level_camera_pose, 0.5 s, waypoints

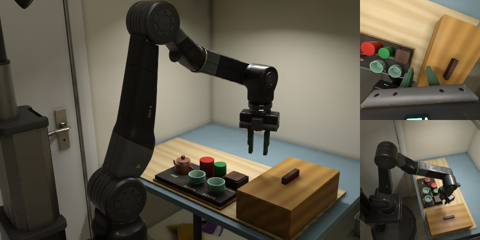R 226 470 1103, 0 100 0, 93 1 -37, 33. Base. Camera 641, -1 32 95, 100 3 0
R556617526500600500593501463033 B500500500

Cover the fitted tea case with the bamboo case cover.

R577620509500600500573500431033
